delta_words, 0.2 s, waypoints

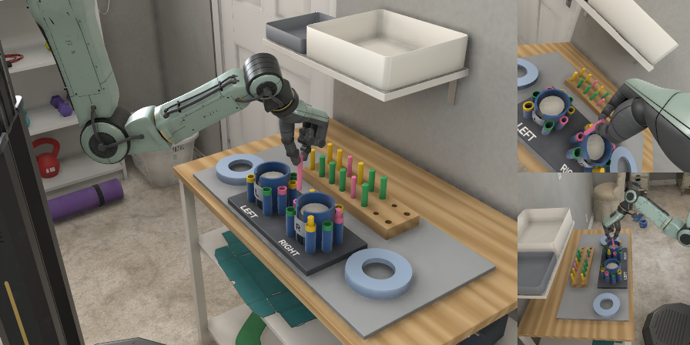R 73 633 1150, 0 100 0, 74 0 67, 0, tips 19 43 148, 22 68 150, 8 54 75, -14 52 68. Base. Camera 857, -2 51 86, 100 4 0

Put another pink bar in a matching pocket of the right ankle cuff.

R left 5 down 13 near 4 tipaway 2 tipright 2t501512496i502488495m500500500r500499501 B500500500
